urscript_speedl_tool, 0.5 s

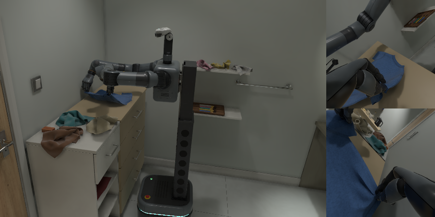R -597 705 2031, -20 98 1, -25 -4 -97, 0, tips 14 38 124, 23 46 123, 6 51 125, -13 48 121. L -377 665 1889, 1 100 0, -28 0 -96, 0, tips 16 -38 124, 24 -53 125, 6 -52 125, -13 -47 121. Base. Camera 1735, 2 38 92, 100 -5 0

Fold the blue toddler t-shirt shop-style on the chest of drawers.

speedl(in_tool([-0.014, -0.039, -0.081, -0.04, -0.03, -0.01]), a=5) # right
rq_move(255) # right
set_thumb([0.000, 0.000, 0.000]) # right
set_index([0.000, 0.000, 0.000]) # right
set_middle([0.000, 0.000, 0.000]) # right
set_ring([0.000, 0.000, 0.000]) # right
speedl(in_tool([0.005, -0.080, -0.091, 0.04, -0.01, -0.03]), a=5) # left
rq_move(255) # left
set_thumb([0.000, 0.000, 0.000]) # left
set_index([0.000, 0.000, 0.000]) # left
set_middle([0.000, 0.000, 0.000]) # left
set_ring([0.000, 0.000, 0.000]) # left
set_base([0.000, 0.000, 0.000])
